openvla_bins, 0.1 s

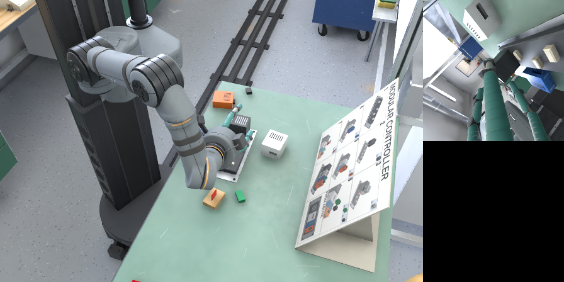R 75 -53 1178, 34 -43 84, -9 87 48, 84. Camera 934, -3 -68 -74

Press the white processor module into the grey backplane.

130 125 120 120 125 132 172
